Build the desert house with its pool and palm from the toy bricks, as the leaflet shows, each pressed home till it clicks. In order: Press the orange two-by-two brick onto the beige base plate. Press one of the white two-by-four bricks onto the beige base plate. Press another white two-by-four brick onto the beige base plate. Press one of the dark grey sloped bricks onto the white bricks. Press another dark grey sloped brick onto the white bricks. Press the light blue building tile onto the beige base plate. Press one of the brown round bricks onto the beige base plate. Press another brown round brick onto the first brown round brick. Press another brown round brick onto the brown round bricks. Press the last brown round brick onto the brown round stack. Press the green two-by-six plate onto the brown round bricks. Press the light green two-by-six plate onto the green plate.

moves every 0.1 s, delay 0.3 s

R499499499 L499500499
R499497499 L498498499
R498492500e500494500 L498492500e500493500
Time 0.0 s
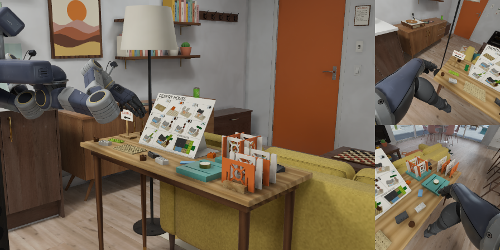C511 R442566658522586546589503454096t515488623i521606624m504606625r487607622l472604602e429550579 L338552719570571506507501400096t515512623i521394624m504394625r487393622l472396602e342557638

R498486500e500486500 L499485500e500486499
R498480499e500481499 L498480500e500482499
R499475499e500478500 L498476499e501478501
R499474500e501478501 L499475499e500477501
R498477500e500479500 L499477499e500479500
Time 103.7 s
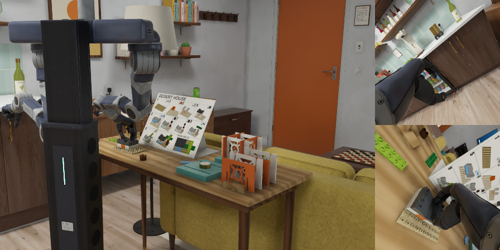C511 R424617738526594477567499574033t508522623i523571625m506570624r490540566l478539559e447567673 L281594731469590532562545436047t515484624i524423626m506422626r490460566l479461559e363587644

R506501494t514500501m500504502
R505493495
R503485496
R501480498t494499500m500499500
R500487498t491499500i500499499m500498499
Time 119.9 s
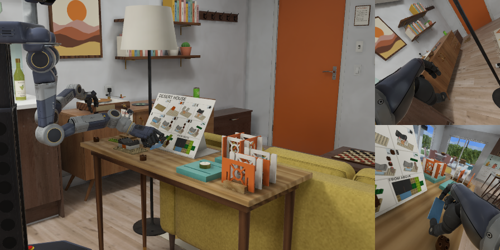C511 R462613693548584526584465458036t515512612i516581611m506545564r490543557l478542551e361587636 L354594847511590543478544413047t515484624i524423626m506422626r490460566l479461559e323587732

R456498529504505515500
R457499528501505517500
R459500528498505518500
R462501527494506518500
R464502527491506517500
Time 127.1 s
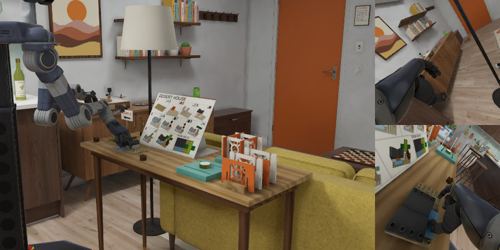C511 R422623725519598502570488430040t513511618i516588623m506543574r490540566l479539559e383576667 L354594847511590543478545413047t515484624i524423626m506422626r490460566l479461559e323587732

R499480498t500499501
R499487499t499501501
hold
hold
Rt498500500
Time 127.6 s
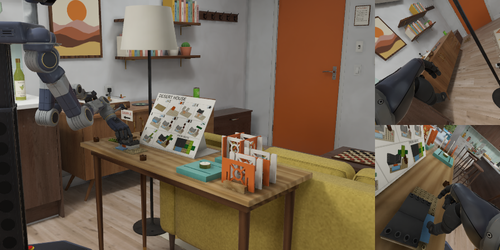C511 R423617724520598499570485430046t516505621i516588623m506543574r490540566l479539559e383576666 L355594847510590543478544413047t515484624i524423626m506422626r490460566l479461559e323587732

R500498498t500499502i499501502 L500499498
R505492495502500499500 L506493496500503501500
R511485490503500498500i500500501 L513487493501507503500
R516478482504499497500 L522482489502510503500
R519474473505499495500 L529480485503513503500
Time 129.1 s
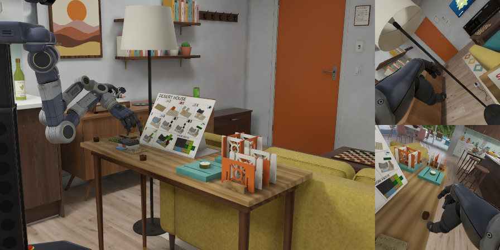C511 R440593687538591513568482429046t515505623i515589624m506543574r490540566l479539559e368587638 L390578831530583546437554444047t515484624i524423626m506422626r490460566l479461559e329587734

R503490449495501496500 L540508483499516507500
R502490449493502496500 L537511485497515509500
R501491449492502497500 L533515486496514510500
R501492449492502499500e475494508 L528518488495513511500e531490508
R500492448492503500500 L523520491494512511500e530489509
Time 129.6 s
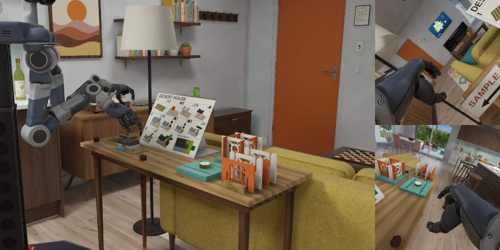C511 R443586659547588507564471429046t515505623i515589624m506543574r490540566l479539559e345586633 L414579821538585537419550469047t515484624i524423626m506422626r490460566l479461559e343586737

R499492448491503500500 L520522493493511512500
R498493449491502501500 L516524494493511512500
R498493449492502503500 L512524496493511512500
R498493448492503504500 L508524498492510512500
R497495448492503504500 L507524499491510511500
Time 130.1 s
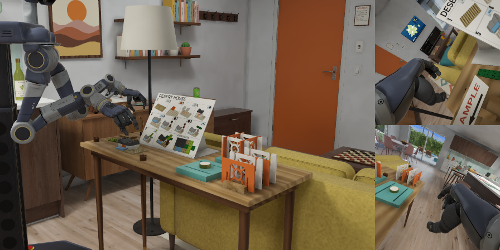C511 R444581630549587491561459432046t515505623i515589624m506543574r490540566l479539559e333584637 L429590815526595520405528487047t515484624i524423626m506422626r490460566l479461559e359580742

R496496448493502504500 L505524499490509511500
R495495448494502505500 L503523500490508510500
R494496448495502505500 L501523500493506506500
R494497448496502504500 L499523500497503503500
R493497447497501504500 L499519499499501501500
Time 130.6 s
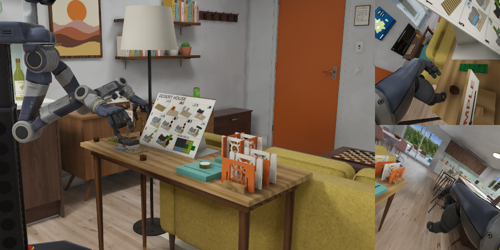C511 R443578602542588477562454436046t515505623i515589624m506543574r490540566l479539559e337585641 L434604813506600500400506504047t515484624i524423626m506422626r490460566l479461560e369573752

R492497448498501503500 L499513499
R493498454498501502500 L499506500
R493499462498500502500 L499502500
R494499472
R495499482
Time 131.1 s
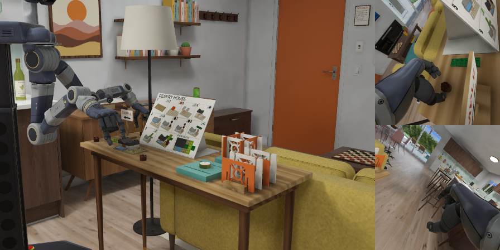C511 R439577573534589471564455437046t515505623i515589624m506543574r490540566l479539559e352587640 L434615812499600493400500510047t515484624i524423626m506422626r490460566l479461559e370571757

R497500491
hold
hold
hold
hold
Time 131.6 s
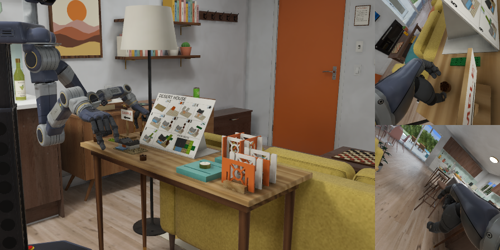C511 R437577559532589469565455438046t515505623i515589624m506543574r490540566l479539559e361587637 L434616812499600493400500510047t515484624i524423626m506422626r490460566l479461560e370572757

hold
L500499499
R499500501
hold
R499499500
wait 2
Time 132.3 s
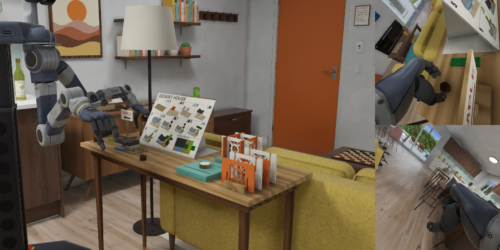C511 R437577560532589469565455438046t515505623i515589624m506543574r490540566l479539559e361587637 L434616812499600493400500510047t515484624i524423626m506422626r490460566l479461559e370572757

L498502500
L497506500500499500500
L497511500
L499515500
L499514500
L499511500t500496500i500503500m500504500
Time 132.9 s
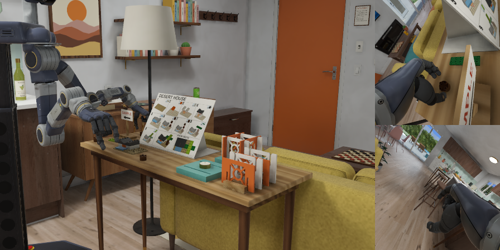C511 R437577559532589469565455438046t515505623i515589624m506543574r490540566l479539559e361587637 L434618812499600493400500509047t515484624i524423626m506422626r490460566l479461559e370572756

L498508500t501494499i500503499m500503499
L499505500t500497500i500503500m500503500
L499503499t500495499i500503499m500503499
Lt500501500i500499500m500500501
L499499500i500499500m500499500
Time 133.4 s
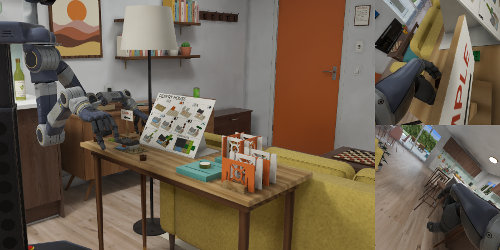C511 R437577560532589469565455438046t515505623i515589624m506543574r490540566l479539559e361587637 L434624813499600493400500509040t515480624i524426625m506425625r490460566l479461559e369573757

Lt500498500i500503500m500504500
Lt500497501m500506500
Li500504500
Lt500496500i500504500m500505500
Lt500495500m500506500
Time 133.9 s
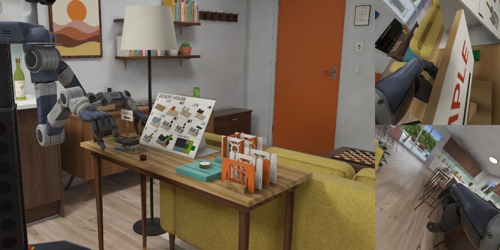C511 R437577559532589469565455438046t515505623i515589624m506543574r490540566l479539559e361587637 L434625813499600493400500509036t515478624i524428625m506428625r490460566l479461559e369573757

Lt500495500i500504501
Lt500501500i500504501m500500499
Li500505500
Lt500492499i499503499m500505499
Lt501482496i499505498m500509498r500500498l500500498
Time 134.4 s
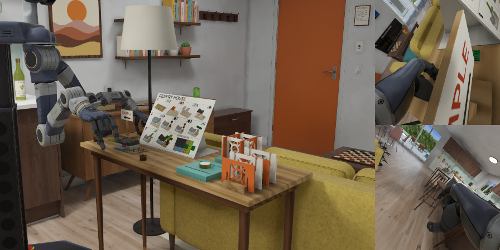C511 R437577559532589469565455438046t515505623i515589624m506543574r490540566l479539559e361587637 L434624813499600493400500509027t515475625i524433626m506434626r490460566l479461559e369573757

L499499499r500500497
L499493499t501482495i499507498m499509497l501500497
L499486500t501482495m499510496r500500497
L500480500t501482495i499508498r500500497l501499498
L500479500l500500498e506496498
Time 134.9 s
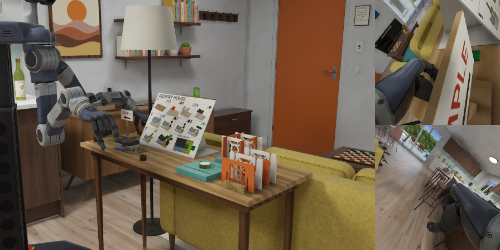C511 R437577560532589469565455438046t515505623i515589624m506543574r490540566l479539559e361587637 L434624812499600493400500509025t515474625i524434626m507435626r490460564l478461558e368573757

L499486500r500500497l500500498
hold
Lr500499497l500499498
hold
L499498500
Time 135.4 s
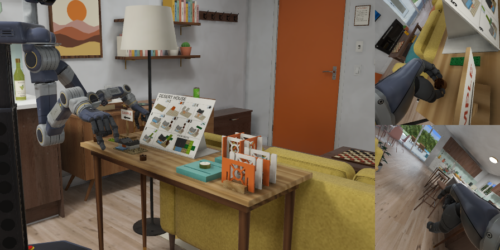C511 R437577559532589469565455438046t515505623i515589624m506543574r490540566l479539559e361587637 L434616812499600493400500509025t515474625i524434626m506435626r490460560l479460554e370572756

L499492500r500499498l500499498
L499484500
L499475499503500497500
L499468497505501494500r500498499
L498464493508502490500t501481495m500511496
L497462489510502488500t501479494i498510497m500512495
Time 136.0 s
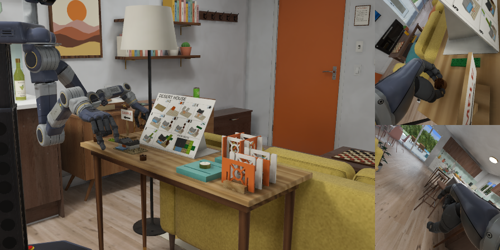C511 R437577560532589469565455438046t515505623i515589624m506543574r490540566l479539559e361587637 L434613813499600493400500509025t515474625i524434626m506435626r490458556l478459551e371571756

L497462484510502487500t502476493i498511497m500513495
L498463478510503486500t502476492m499513494
L499465471509503485500
L499468465508504485500
L499473459507504486500e472513477
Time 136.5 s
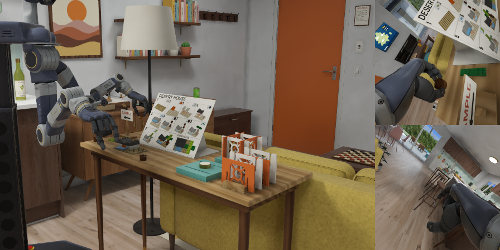C511 R437577559532589469565455438046t515505623i515589624m506543574r490540566l479539559e361587637 L434593808518598508402517513024t515474625i524435625m507435626r490457555l478458551e366576749

L500478455505504487500
L500483452502504489500
L500488451499505490500
L501493451497505492500
L502497451496505495500
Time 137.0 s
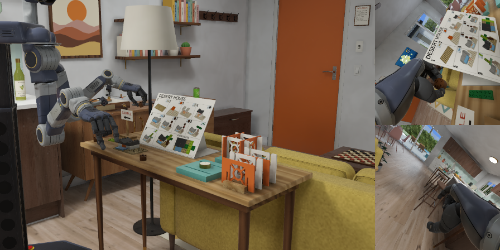C511 R437577559532589469565455438046t515505623i515589624m506543574r490540566l479539559e361587637 L435577789544587521411539523024t515474624i524434626m506435625r490457555l478458551e352583737

L502502451495505498500
L502506451494506501500
L502511452494506504500
L503515453494505506500
L503521455494505510500
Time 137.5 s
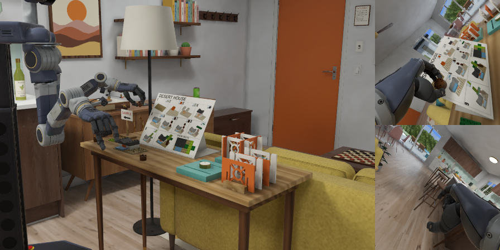C511 R437577559532589469565455438046t515505623i515589624m506543574r490540566l479539559e361587637 L437573761555582512418550528024t516474624i524434626m506435625r490457555l478458551e333587734

L503525458495505512500t501476493
L504529462496505514500
L504534466497504516500
L503537473499504517500
L502539479500504517500
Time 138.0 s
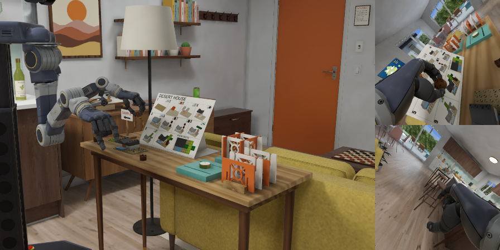C511 R437577559532589469565455438046t515505623i515589624m506543574r490540566l479539559e361587637 L438583735543590498415541532024t515474624i524434626m506435625r490457555l478458551e330587735

L502540485501504517500e519496490
L502540491501504516500e519496490
L501535495501503511500e513497494
L500529499501501507500
L499521501
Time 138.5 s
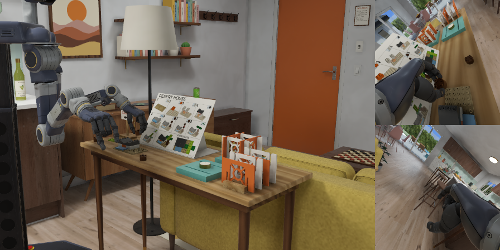C511 R437577559532589469565455438046t515505623i515589624m506543574r490540566l479539559e361587637 L439605721512599494408513538024t515474625i524435626m506435625r490457555l478458551e339586731

L499514501
L499506501t500476492
L499501501
hold
hold
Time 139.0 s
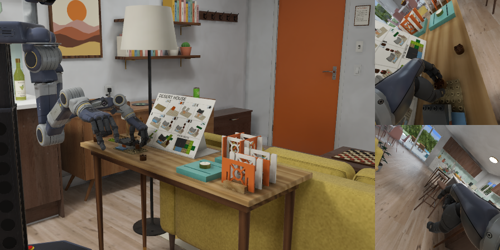C511 R437577559532589469565455438046t515505623i515589624m506543574r490540566l479539559e361587637 L439619720499600495408501540024t515474625i524435626m506435625r490457555l478458551e342585730

L499501501499499500500
L498503501498499501500
L498503501
L499503500499499500500
L499503500
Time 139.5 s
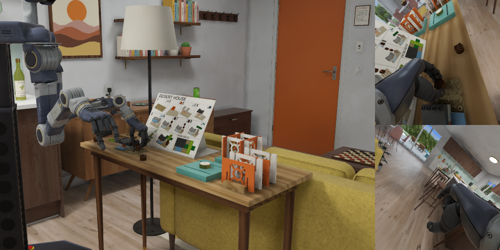C511 R437577559532589469565455438046t515505623i515589624m506543574r490540566l479539559e361587637 L440620720499600495408502540024t514474624i524435626m506435625r490457555l478458551e342585730

L499503500
L499505500
L499507501
L499509501
L499512501
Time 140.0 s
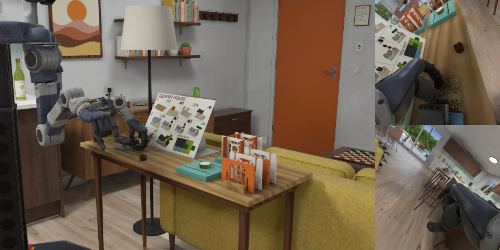C511 R437577559532589469565455438046t515505623i515589624m506543574r490540566l479539559e361587637 L439622720499600493408501538024t514474624i524435626m506435625r490457555l478458551e341586730

L499510501
Lt503475492m500511496
L498506501
L498502501
hold
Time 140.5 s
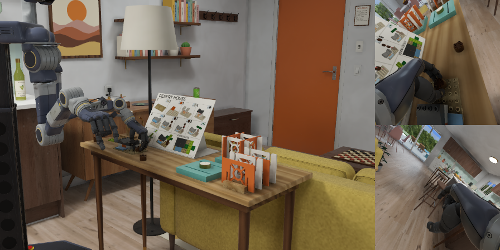C511 R437577559533589469565455438046t515505623i515589624m506543574r490540566l479539559e361587637 L440623720499600493408502538024t514474624i523435625m506436625r490457555l478458551e342585730

hold
hold
L498501500t501487497i499505498m500506498
Lt500501500i500501500m500501500
L499500500t500502500i500499500m500499500
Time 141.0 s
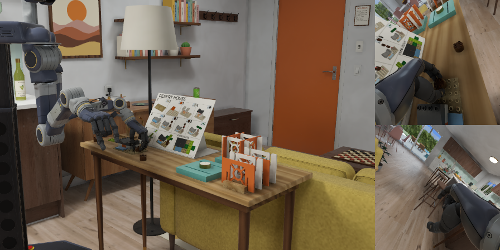C511 R437577559532589469565455438046t515505623i515589624m506543574r490540566l479539559e361587637 L439623720499600493408502538024t515474624i524435625m506435625r490457555l478458551e341586730

Lt500503500i500498500m500498500
Lt500503500i500496500m500496500
L498498501t500506500i500491500m500491500r500501502l500501501
L499491501t500504500i500493500r500504504l501503503
L499483499500500499500r500501505l501502505
L500480492500502493500r500501503
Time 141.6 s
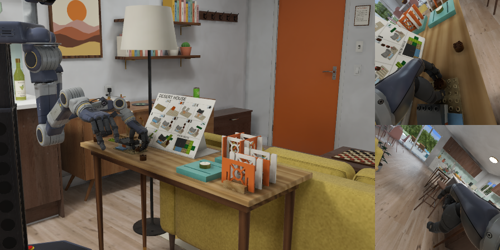C511 R437577559532589469565455438046t515505623i515589624m506543574r490540566l479539559e361587637 L439623720499600493408501538032t515478624i524431626m506432625r490457555l478458551e341586730

L502481483500503488500t501502500i500497500m500498500r500500506l500500502
L505487470500504486500l500500502
L509493458500505487500r500500504
L512500452501506496500t500501500l500500502
L513502452503506505500
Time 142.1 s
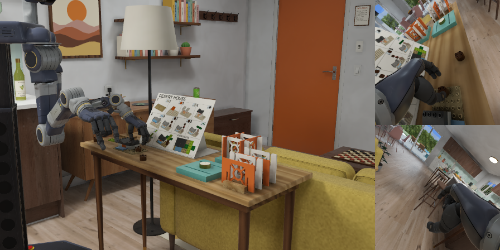C511 R437577559532589469565455438046t515505623i515589624m506543574r490540566l479539559e361587637 L441615715510599493410512541044t515482624i524424626m506424625r490460563l478461556e339586731

L512503461504505510500l500500502
L509502471504504510500
L505500481504503508500e522489483
L502499489503501506500
L500499495
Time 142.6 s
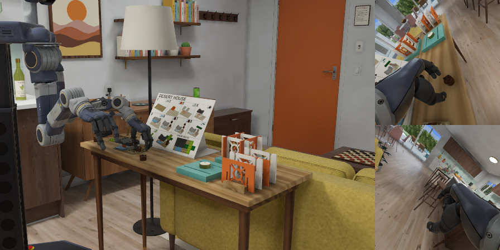C511 R438577559532589469565455438046t515505623i515589624m506543574r490540566l479539559e361587637 L448615691507600496414508551046t515484624i524423626m506423625r490459565l478461559e347584725

hold
Ll501500500
hold
hold
hold
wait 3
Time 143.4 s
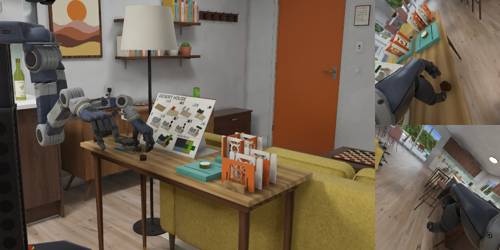C511 R437577559532589469565455438046t515505623i515589624m506543574r490540566l479539559e360587637 L449615687500600500415500552046t515484624i524423626m506423625r490459565l479461559e354580720

L499507502
L500515503
L500518502
L499516501t500497500i500504500m500503500
L499512501t500494500i500503500
L499507501t500497500i500503500
Lt500494499i500503499m500503499
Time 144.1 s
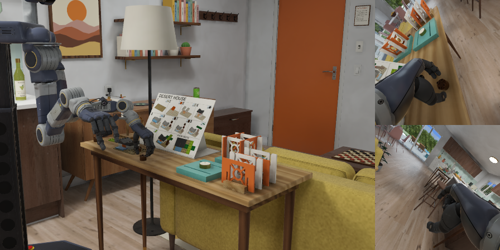C511 R437577559532589469565455438046t515505623i515589624m506543574r490540566l479539559e360587637 L449622687500600500415500552046t515484624i524423626m506423625r490459565l479461559e354580721

Lt500501500i500501500m501500500
Lt500498500i500504500m500504500
Lt500497500m500504500
Lt500496500i500505500m500505500
Lt500496500i500505500m500504500
Lt500497500i500505500m500504500
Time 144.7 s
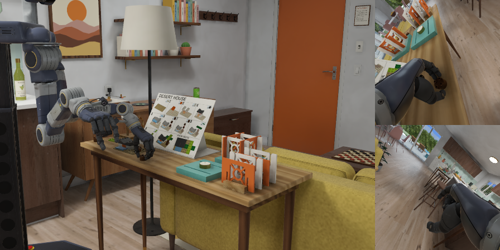C511 R437577559532589469565455438046t515505623i515589624m506543574r490540566l479539559e360587637 L449624688500600500415500552036t515479624i524428625m506427625r490459565l479461559e353581721

Lt500502500i499500500m500505500
Lt500497499i500502499m500501499
Lt501487497i499506498m500504498r500500498l500500498
Lt502478494i499510497m500507497r500500497
Lt501484496i499508498m500506498l501500497
